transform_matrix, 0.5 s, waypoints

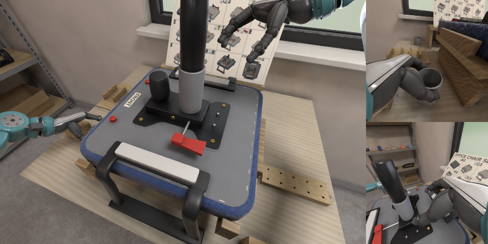R 530 -178 390, -22 67 -71, 95 32 0, 77, tips 16 1 125, 24 92 126, 6 93 125. L 593 240 78, -23 -67 -71, -94 33 -1, 61, tips 15 -8 125, 24 -83 126, 7 -84 125. Base. Camera 198 -11 540, 66 -9 -75, -14 -99 0
right matrix: -0.225 0.948 -0.223 0.530 0.674 0.317 0.667 -0.178 0.704 0.000 -0.710 0.390; gripper: 0.077; thumb: 0.016 0.001 0.125; index: 0.024 0.092 0.126; middle: 0.006 0.093 0.125
left matrix: -0.239 -0.943 -0.231 0.593 -0.665 0.332 -0.669 0.240 0.707 -0.007 -0.707 0.078; gripper: 0.061; thumb: 0.015 -0.008 0.125; index: 0.024 -0.083 0.126; middle: 0.007 -0.084 0.125
base: 0.000 0.000 0.000

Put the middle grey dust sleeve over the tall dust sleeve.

right index: 0.024 0.093 0.126
left matrix: -0.232 -0.946 -0.225 0.597 -0.667 0.323 -0.671 0.243 0.708 -0.006 -0.706 0.153; gripper: 0.046; thumb: 0.016 -0.024 0.124; index: 0.023 -0.074 0.125; middle: 0.006 -0.076 0.124
